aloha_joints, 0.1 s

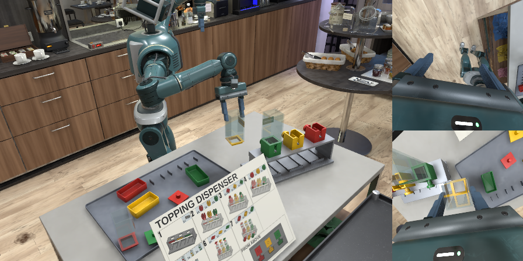R joints 88 97 -73 113 -101 103 87, 331 -533 268, 8 -28 -96, -96 -27 0, 56. L joints 157 64 -117 116 -50 110 -128, 300 291 430, 0 0 -100, 0 -100 0, 110. Torso joints 494. Base. Camera 124 -1580 831, 5 86 -50, 99 -9 -6
[2.744, 1.122, -2.037, 2.020, -0.871, 1.915, -2.235, 1.00, 1.532, 1.695, -1.275, 1.973, -1.771, 1.802, 1.522, 0.51, 0.494, 0.000, 0.000, 0.000]

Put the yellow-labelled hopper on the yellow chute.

[2.744, 1.123, -2.037, 2.020, -0.870, 1.915, -2.235, 1.00, 1.567, 1.558, -1.199, 1.966, -1.725, 1.858, 1.363, 0.47, 0.494, 0.000, 0.000, 0.000]
